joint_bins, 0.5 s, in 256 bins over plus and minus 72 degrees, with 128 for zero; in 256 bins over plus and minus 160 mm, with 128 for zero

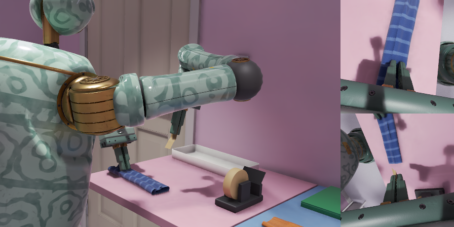R joints 114 30 -88 102 158 -123 29, 443 -107 174, -27 1 -96, 96 -3 -27, 2. L joints 69 42 -68 130 102 -93 15, 388 63 32, -1 -45 -89, -100 5 -1, 7. Torso joints 215. Base. Camera -295 -891 414, 66 73 -18, 74 -67 3

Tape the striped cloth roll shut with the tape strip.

112 107 127 128 114 144 139 0 128 128 128 128 128 128 128 20 127 128 128 128
